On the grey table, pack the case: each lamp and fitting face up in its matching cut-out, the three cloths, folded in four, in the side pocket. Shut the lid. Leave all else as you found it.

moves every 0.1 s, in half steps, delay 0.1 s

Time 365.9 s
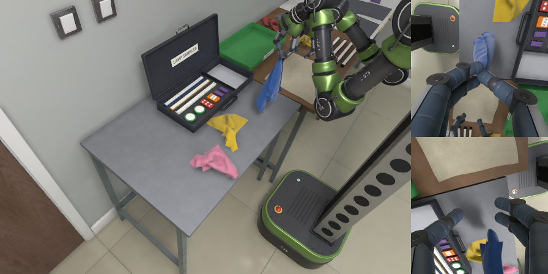C550 R621671533499600500566500425040t500471645i512528646m488528647e700655483 L582645487502600498422503562000t500506645i512497647m488495647e617652423

hold
hold
hold
hold
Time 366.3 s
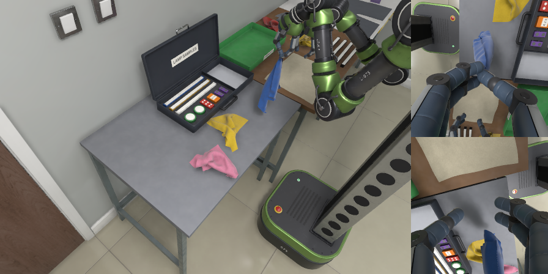C550 R621671533499600500566500425040t500471645i512528646m488528647e700655483 L582645487502600498422503562000t500506645i512497647m488495647e617652423

hold
hold
hold
hold
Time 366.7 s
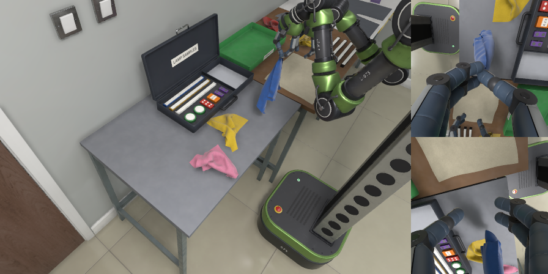C550 R621671533499600500566500425040t500471645i512528646m488528647e700655483 L582645487502600498422503562000t500506645i512497647m488495647e617652423

hold
hold
hold
hold
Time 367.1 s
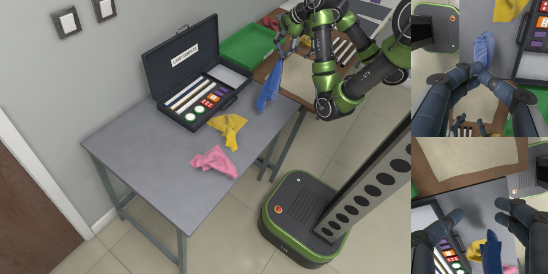C550 R621671533499600500566500425040t500471645i512528646m488528647e700655483 L582645487502600498422503562000t500506645i512497647m488495647e617652423

hold
hold
hold
R502502493499504502500t500498500i500502500m500503500
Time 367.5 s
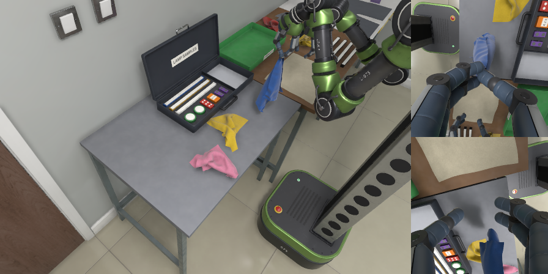C550 R621671533499600500566500425040t500471645i512528646m488528647e700655483 L582645487502600498422503562000t500506645i512497647m488495647e617652423

R502504487496508507500
R503508476494514514500i500502500
R503512468490520522500
R503518462489524526500
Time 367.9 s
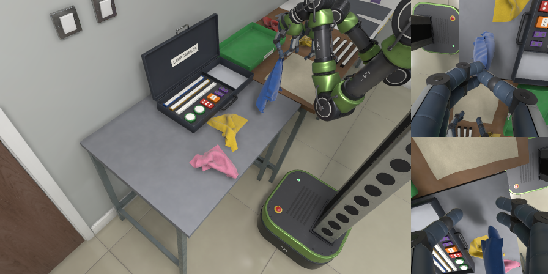C550 R621672530492600497561502421044t500469645i512530646m488530647e704655480 L582645487502600498422503562000t500506645i512497647m488495647e617652423

R503520460488528529500
R504520457486528529500
R504520457486530531500
R504520455486530531500
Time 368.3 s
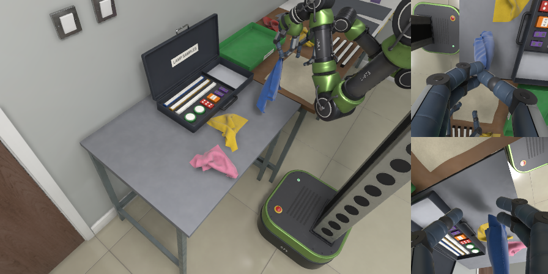C550 R621676522474596492546505411044t500469645i512530646m488531647e716653475 L582645487502600498422503562000t500506645i512497647m488495647e617652423

R504522455486530531500
R504522455486528531500
R504524455486528531500
R502522456486528531500
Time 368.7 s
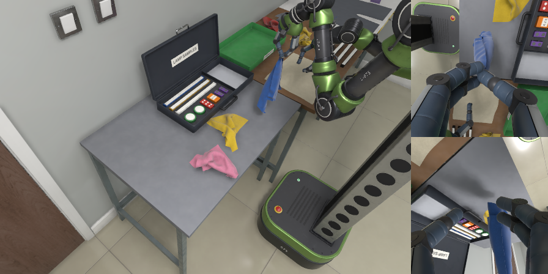C550 R621679515455589491529504404044t500469645i512530646m488531647e729649471 L582645487502600498422503562000t500506645i512497647m488495647e617652423

R502522456488530531500
R497520455490530530500
R493520456493530531500
R485518456497528532500
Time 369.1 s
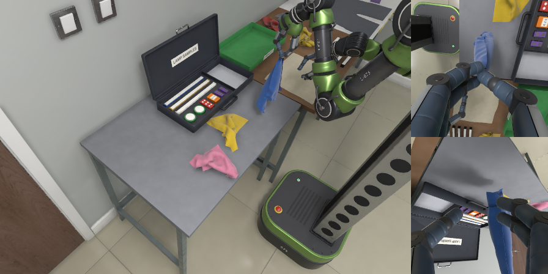C550 R620683508439579495510502401044t500469645i512530646m488531647e740644475 L582645487502600498422503562000t500506645i512497647m488495647e617652423

R479514456499528534500
R475514457503528532500
R473512458503530532500
R471512458504530534500
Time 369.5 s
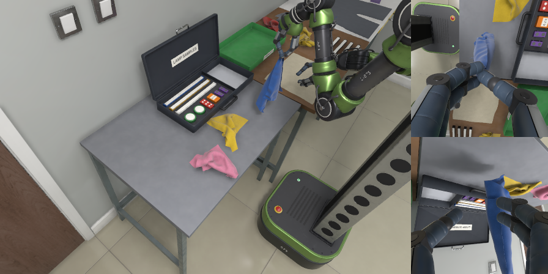C550 R616686501425566507493503400044t500469645i512530646m488531647e741644490 L582645488502600498422503562000t500506645i512497647m488495647e617652423

R471512457504530534500
R469512457506530534500
R471512457505530532500
R473512458505528532500
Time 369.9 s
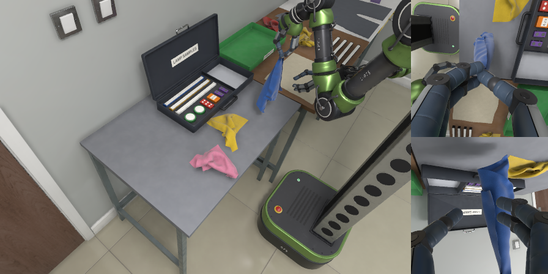C550 R610688494416549524474503403044t500469645i512530646m488531647e730648499 L582645488502600498422503562000t500506645i512497647m488495647e617652423

R476510461504526528500
R480508468502520522500
R485506477503516516500
R492502488
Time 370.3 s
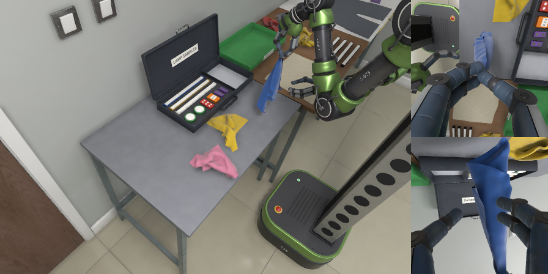C550 R606689489414535536461500408044t500469645i512530646m488531647e719652498 L582645487502600498422503562000t500506645i512497647m488495647e617652423

hold
hold
R501500498
hold
hold
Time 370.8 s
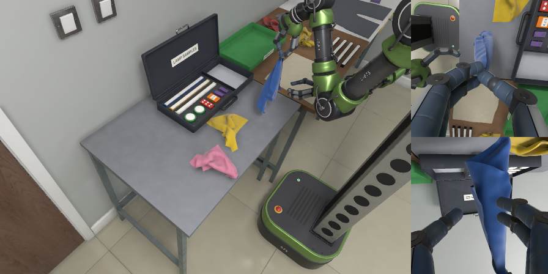C550 R606689488414534538460500408044t500469645i512530646m488531647e717652497 L582645487502600498422503562000t500506645i512497647m488495647e617652423

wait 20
R496500501t500502500i500499500m500498500
R491502505t500506499i500496500m500496499
R482506509t500502500i500499500m500498500
R475510514t500506499i500495499m500495499
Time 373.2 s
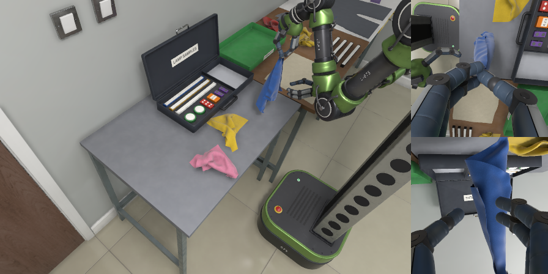C550 R604690489414534538460500408038t500472645i512528646m488528646e717652496 L582645487502600498422503562000t500506645i512497647m488495647e617652423

R469512515t500499500i500500501m500500501
R466512518
R466512518t500497501i500501501
R470512517
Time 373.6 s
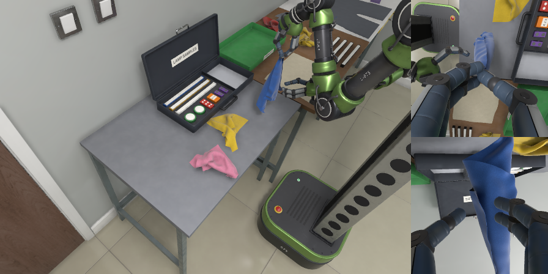C550 R598692493414534538460500408039t500472645i512528647m488528647e714653493 L582645487502600498422503562000t500506645i512497647m488495647e617652423

R474510512
R482506509
hold
hold
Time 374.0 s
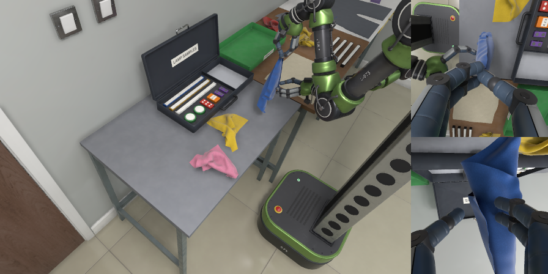C550 R594693495414534538460500408040t500471646i512528647m488528647e712654491 L582645487502600498422503562000t500506645i512497647m488495647e617652423

hold
R501500498
hold
hold
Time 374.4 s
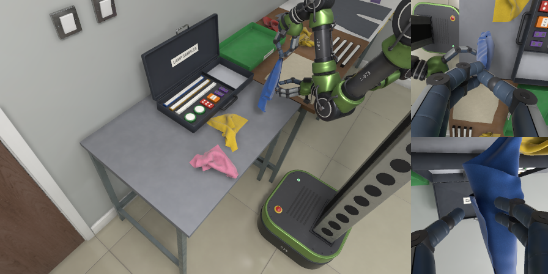C550 R594694495414534538460500408040t500471646i512528647m488528647e712654491 L582645487502600498422503562000t500506645i512497647m488495647e617652423

hold
hold
hold
R502498499501496502500t500501499i500498499m500498499
R502498499501492502500t500505499i500496499m500496499
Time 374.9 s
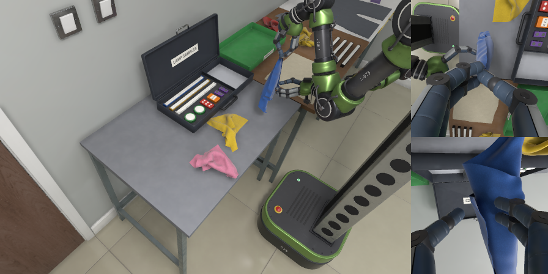C550 R594694495414534538460500408040t500471646i512528647m488528647e712654491 L582645487502600498422503562000t500506645i512497647m488495647e617652423

R501498502500484500500t500504500
R501500504500478500500t500503500
R502498508500472500500i500499500
R502500508500468500500t500503499i500497500m500497500
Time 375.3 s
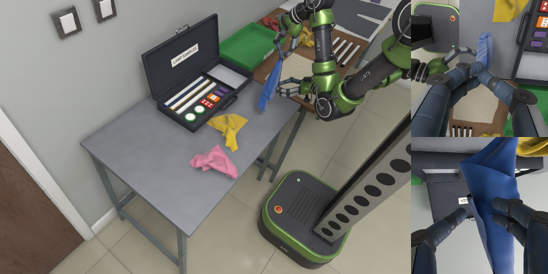C550 R594694495410534529469500405032t500475645i512524646m488525646e718653492 L582645487502600498422503562000t500506645i512497647m488495647e617652423

R502498508500466500500t500500501i500500501m500499500
R502498506500466500500t500499500
R502498506501468502500i500501500
R501498504501472502500
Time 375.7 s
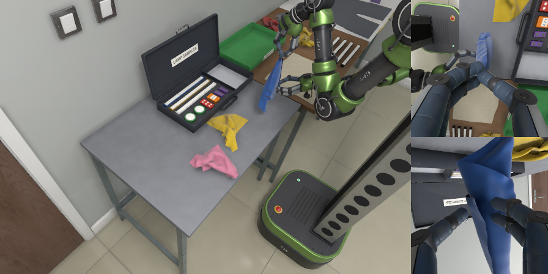C550 R594694496407534510489500401031t500475645i512524647m488523646e726650490 L582645487502600498422503562000t500506645i512497647m488495647e617652423

R503498503501478502500
R502498501500484500500
hold
hold
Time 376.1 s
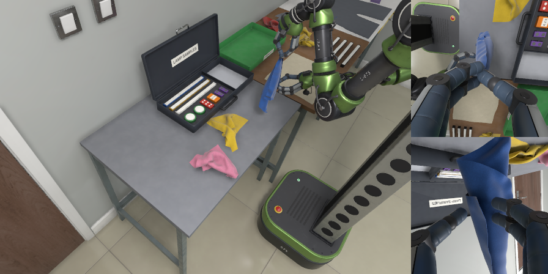C550 R594694497406534498502500400032t500475645i512524646m488523646e729649487 L582645487502600498422503562000t500506645i512497647m488495647e617652423

hold
hold
hold
hold
hold
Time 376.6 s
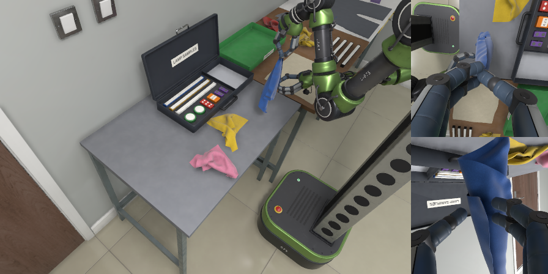C550 R594694497406534498502500400032t500475645i512524646m488523646e729649487 L582645487502600498422503562000t500506645i512497647m488495647e617652423

hold
hold
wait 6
Rt500504500i500495500m500496500
hold
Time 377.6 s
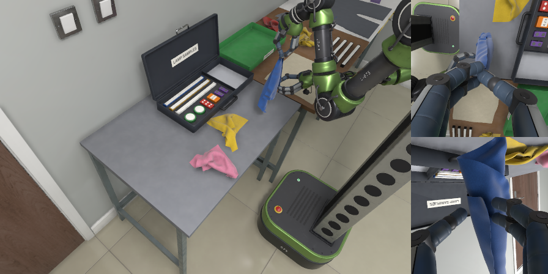C550 R594694497406534498502500400031t500475645i512523646m488523646e729649487 L582645487502600498422503562000t500506645i512497647m488495647e617652423

Rt500504500m500496500
Rt500504500i500495500m500496500
Rt500504500i500495500m500496500
Rt500504500i500495500m500496500
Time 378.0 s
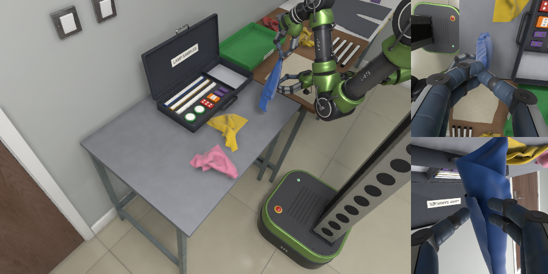C550 R594694497406534498502500400020t500481645i512517647m488518646e729649487 L582645487502600498422503562000t500506645i512497647m488495647e617652423

Rt500504500i500495500m500496500
Rt500504500i500495500m500496500
Rt500504500i500495500m500496500
Rt500504500i500495500m500496500
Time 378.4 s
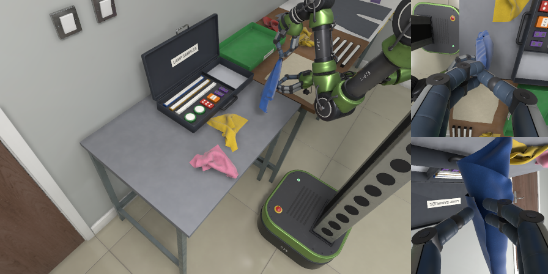C550 R594694497406534498502500400010t500485645i512511647m488513646e729649487 L582645487502600498422503562000t500506645i512497647m488495647e617652423

Rt500504500i500495500m500496500
Rt500504500i500495500m500496500
Rt500504500i500495500m500496500
Rt500504500i500495500m500496500
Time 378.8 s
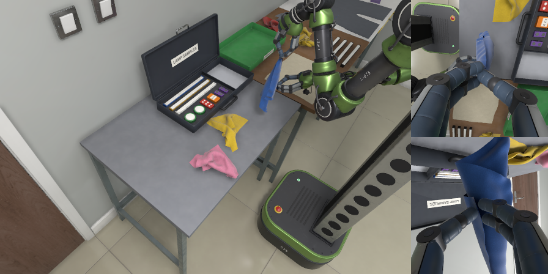C550 R594694497406534498502500400000t500490645i512506647m488509646e729649487 L582645487502600498422503562000t500506645i512497647m488495647e617652423

Rt500504500i500495500m500496500
Rt500504500i500495500m500495500
Rt500505500m500495500
Rt500505500m500495500
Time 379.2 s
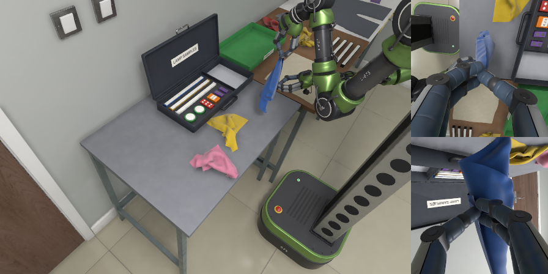C550 R594694497406534498502500400000t500492646i512503648m488505647e729649487 L582645487502600498422503562000t500506645i512497647m488495647e617652423

Rt500506500m500495500
Rt500506497i500493497m500495498
Rt500511495i500490495m500491496
Rt500514492i500487493m500488494
Rt500514493i500488494m500489495
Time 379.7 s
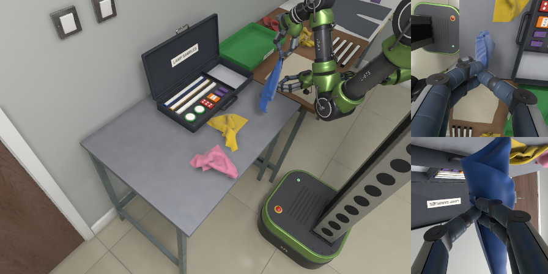C550 R594694497406534498502500400000t500494646i512503648m488503647e729649487 L582645487502600498422503562000t500506645i512497647m488495647e617652423

hold
hold
hold
hold
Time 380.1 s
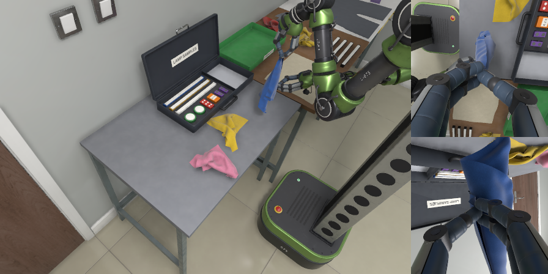C550 R594694497406534498502500400000t500495646i512503648m488503647e729649487 L582645487502600498422503562000t500506645i512497647m488495647e617652423

hold
hold
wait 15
R502496501501496498500 L501500496
R506494505502492493500 L503502495
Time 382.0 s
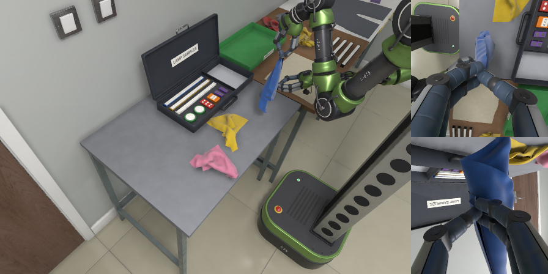C550 R594694497406534498502500400000t500495646i512503648m488503647e729649487 L582645487502600498422503562000t500506645i512497647m488495647e617652423

R512490511504486484500 L504506493
R517484514506482477500 L506508492
R522480519509478472500 L506510492
R525478520510476470500 L507510490
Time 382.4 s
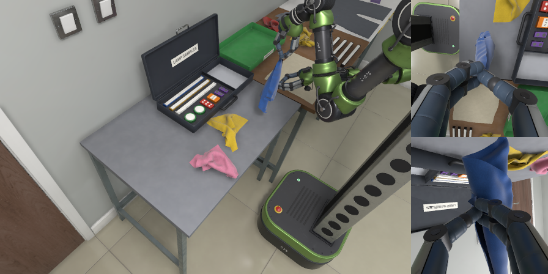C550 R596692499411544491511502401000t500495646i512503648m488503647e732648482 L582647487502600498422503562000t500506645i512497647m488495647e618652421

R525476522509474468500 L507510490
R523476522509472468500 L507510490
R523476522509472468500 L507512490
R523476520509470468500 L507512490
